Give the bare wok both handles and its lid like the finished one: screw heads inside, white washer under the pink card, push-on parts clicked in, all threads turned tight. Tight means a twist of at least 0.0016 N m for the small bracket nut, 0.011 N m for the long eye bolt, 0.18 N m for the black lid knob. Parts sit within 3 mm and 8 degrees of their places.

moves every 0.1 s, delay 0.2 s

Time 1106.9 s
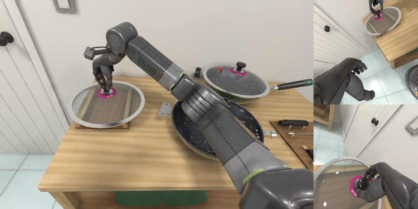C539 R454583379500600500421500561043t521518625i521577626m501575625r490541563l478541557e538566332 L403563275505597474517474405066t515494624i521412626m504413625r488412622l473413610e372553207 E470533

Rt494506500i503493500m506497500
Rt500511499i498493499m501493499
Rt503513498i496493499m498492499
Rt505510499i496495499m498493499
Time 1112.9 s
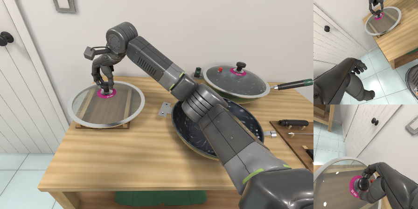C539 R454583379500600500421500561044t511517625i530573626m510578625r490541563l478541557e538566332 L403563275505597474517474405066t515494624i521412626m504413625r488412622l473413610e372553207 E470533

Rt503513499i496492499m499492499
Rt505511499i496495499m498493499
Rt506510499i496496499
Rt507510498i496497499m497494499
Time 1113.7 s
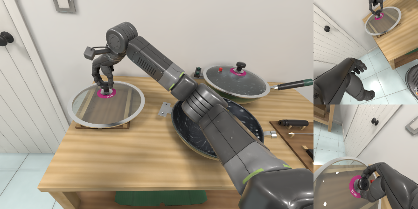C539 R454583379500600500421500561035t512521625i527570625m510573625r490541563l478541557e538566332 L403563275505597474517474405066t515494624i521412626m504413625r488412622l473413610e372553207 E470533

Rt507512498i493496499m495492498
Rt505512498m497493499
Rt504501500i497501500m497499500
Rt503498500i499504500m497503500
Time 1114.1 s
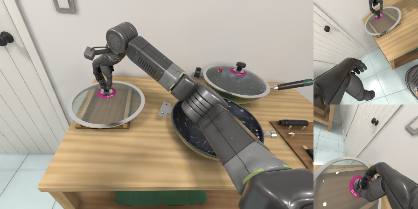C539 R454583379500600500421500561035t521522625i518573625m501570625r490541563l478541557e538566332 L403563275505597474517474405066t515494624i521412626m504413625r488412622l473413610e372552207 E470533

Rt503496500i500505500m497504500
Rt499496500i504503500m501505500
Rt492496500i509499500m507505500
Rt485498500i513495500m513505500
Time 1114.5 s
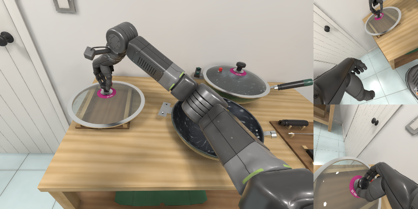C539 R454583379500600500421500561041t524520625i516577626m497573625r490541563l478541557e538566332 L403563275505597474517474405066t515494624i521412626m504413625r488412622l473413610e372553207 E470533

Rt484499500i513493500m514503500
Rt490503500i507494500m510500500
Rt497508499i501493499m504495499
Rt502513498i497492499m500492499
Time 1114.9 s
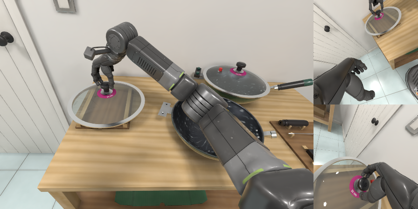C539 R454583379500600500421500561044t508517625i532572626m512578625r490541563l478541557e538566332 L403563275505597474517474405066t515494624i521412626m504413625r488412622l473413610e372553207 E470533

Rt503512498i496493499m498492499
Rt505510499i496496500
Rt506509499i496497499m497494499
Rt508510499i495497499m496494499
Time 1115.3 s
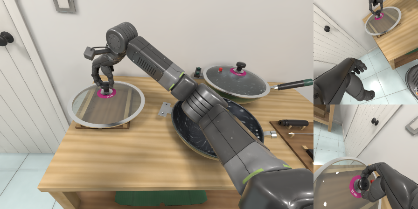C539 R454583378500600500421500561034t507522624i531567625m514574625r490541563l478541557e538566332 L403563275505597474517474405066t515494624i521412626m504413625r488412622l473413610e372553207 E470533

Rt509510498i494498499m494494499
Rt509511498i493498499m493493499
Rt509511498i493497499m493493499
Rt508512498i493496499m494492498
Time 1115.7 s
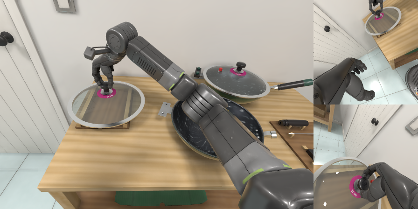C539 R454583379500600500421500561036t513521625i526571626m509573625r490541563l478541557e538566332 L403563275505597474517474405066t515494624i521412626m504413625r488412622l473413610e372553207 E470533

Ri494496499m496492498
Rt504513497i496495499
Rt503499500i498502500m497501500
R501499499t503496500i500505500m497504500
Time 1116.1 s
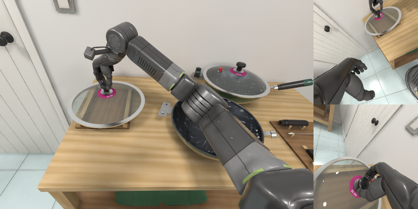C539 R454583379500600500421500561035t521522625i517573625m500569625r490541563l478541557e538566332 L403563275505597474517474405066t515494624i521412626m504413625r488412622l473413610e372553207 E470533

Rt501496500i502504500m499505500
Rt495496500i507501500m505506500
Rt488497500i512497500m511505500
Rt484499500i514494500m514504500
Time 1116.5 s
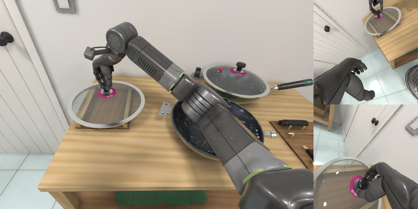C539 R454583379500600500421500561042t524519625i517578626m498573625r490541563l478541557e538566332 L403563275505597474517474405066t515494624i521412626m504413625r488412622l473413610e372553207 E470533

Rt488501500i510493500m511501500
Rt494506500i503493500m506497500
Rt500511499i498493499m501493499
Rt502513498i496492499m499492499
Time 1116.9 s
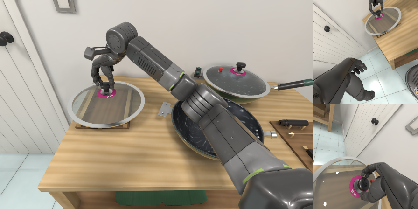C539 R454583379500600500421500561042t507518625i533571626m513578625r490541563l478541557e538566332 L403563275505597474517474405066t515494624i521412626m504413625r488412622l473413610e372553207 E470533

Rt505510498i496495499m498493499
hold
Rt506509499i497497499m498494499
Rt506510499i496497499m497494499
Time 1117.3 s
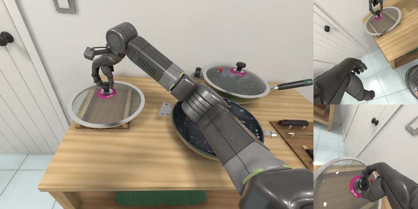C539 R454583379500600500421500561034t507522624i530567626m514574625r490541563l478541557e538566332 L403563275505597474517474405066t515494624i521412626m504413625r488412622l473413610e372553207 E470533

Rt507510499i496497499m496494499
Ri495497499m496494498
Rt506510498m496494499
Rt506511498i496497499m496494499
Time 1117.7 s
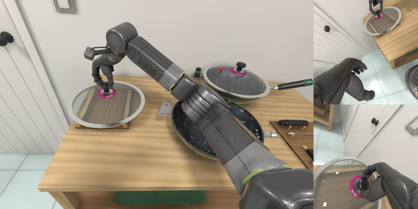C539 R454583379500600500421500561036t512521625i527570626m510573625r490541563l478541557e538566332 L403563275505597474517474405066t515494624i521412626m504413625r488412622l473413610e372553207 E470533

hold
Rt502499500i499501500m498500500
Rt501496500i501504500m499504500
Rt500495500i502504500m499504500
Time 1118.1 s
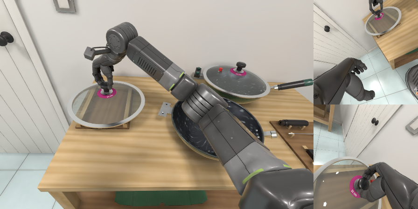C539 R454583379500600500421500561036t515521625i524572626m506573625r490541563l478541557e538566332 L403563275505597474517474405066t515494624i521412626m504413625r488412622l473413610e372553207 E470533

Rt498497500i503502500m501504500
Rt494498500i505498500m505502500
Rt492500500i507496500m508502500
Rt492501500i506496500m508501500
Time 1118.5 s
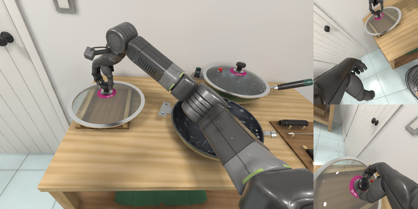C539 R454583379500600500421500561045t515517625i526575626m506577625r490541563l478541557e538566332 L403563275505597474517474405066t515494624i521412626m504413625r488412622l473413610e372553207 E470533

Rt496504500i503496500m504498500
Rt500509499i498494499m501494499
Rt503513499i496492499m499491499
Rt505511499i496494499m498492499
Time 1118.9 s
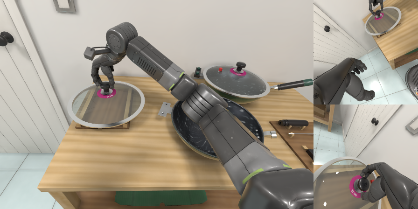C539 R454583379500600500421500561040t506519625i533570626m515577625r490541563l478541557e538566332 L403563275505597474517474405066t515494624i521412626m504413625r488412622l473413610e372553207 E470533

hold
hold
hold
Rt505510499
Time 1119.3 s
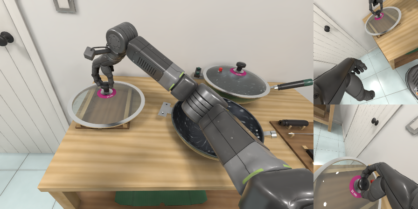C539 R454583379500600500421500561034t508522625i530567625m514574625r490541563l478541557e538566332 L403563275505597474517474405066t515494624i521412626m504413625r488412622l473413610e372553207 E470533

Ri497496499
Rm498494498
Rt505510498i497496499
hold
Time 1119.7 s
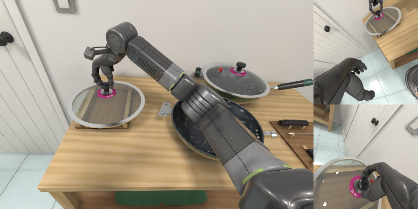C539 R454583379500600500421500561034t508522625i529568625m514574625r490541563l478541557e538566332 L403563275505597474517474405066t515494624i521412626m504413625r488412622l473413610e372553207 E470533

Rt502510498m499495499
Rt501505499i500498499m499498499
Rt500498500i502502500m499503500
Rt499495500i503504500m500505500
Rt501496500i501504500m499504500
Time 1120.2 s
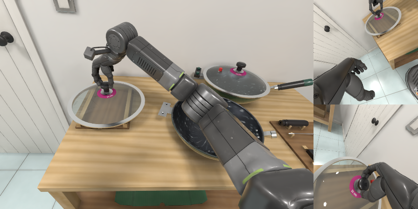C539 R454583378500600500421500561035t509522625i529568625m513574625r490541563l478541557e538566332 L403563275505597474517474405066t515494624i521412626m504413625r488412622l473413610e372552207 E470533

Rt503497500i498504500m497502500
Rt506498500i496503500m494500500
Rt506499500i495503500m494499500
Rt499500500i500501500m501500500
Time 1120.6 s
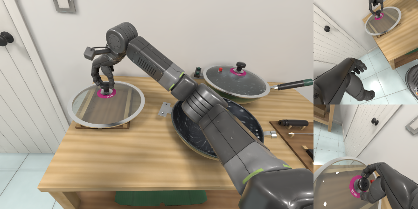C539 R454583379500600500421500561044t510517625i530573625m511578625r490541563l478541557e538566332 L403563275505597474517474405066t515494624i521412626m504413625r488412622l473413610e372553207 E470533

Rt501500500i498502500m501500500r500500502l500499501
Ri497503500m499500500l501498503
Ri497502500m498499500r500500502
R502500500t501499500i498502500m499500500r500500502
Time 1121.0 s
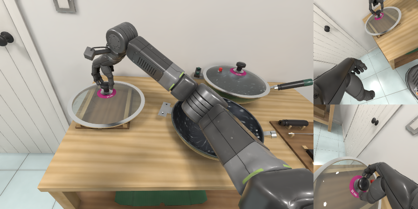C539 R454583379500600500421500561046t513516625i527575625m508578625r490541563l478540557e538566332 L403563275505597474517474405066t515494624i521412626m504413625r488412622l473413610e372553207 E470533

hold
R502500500
hold
hold
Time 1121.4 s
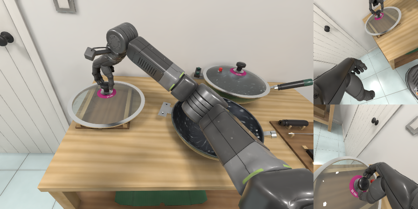C539 R454584379500600500421500561048t515516625i523578625m506578625r490541566l479539560e538566332 L403563275505597474517474405066t515494624i521412626m504413625r488412622l473413610e372553207 E470533

R501499500t500502500i500499500m500499500
Rt500506500i500495500m500495500
hold
Rt500505500i500495500m500495500
Rt500499500i500495500m500495500
Rt500502500i500499500m500499500
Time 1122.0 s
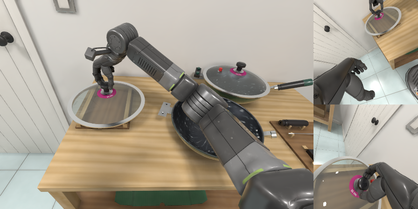C539 R454584379500600500421500561039t515520625i523574625m506573625r490541566l479539560e538566332 L403563275505597474517474405066t515494624i521412626m504413625r488412622l473413610e372553207 E470533

Rt501516497i500494499m500494498r500500498l500501499
Rt503530491i499488497m499488496r500500497l500500497
Rt504536487i498483495m499484494l501500497
Rr499500497l501500497
Rt504535487i498481495m500482493r499500497l501501497
Rr500500497
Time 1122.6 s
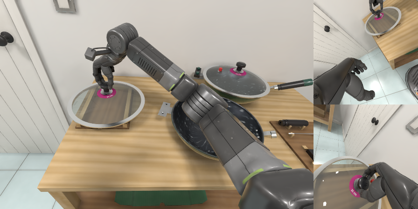C539 R454584379500600500421500561034t515523624i524572625m506572625r491541563l479539557e538566332 L403563275505597474517474405066t515494624i521412626m504413625r488412622l473413610e372553207 E470533

Rm500483494r500500497l500500498
Rl500500498
Rr500501497l500500498
hold
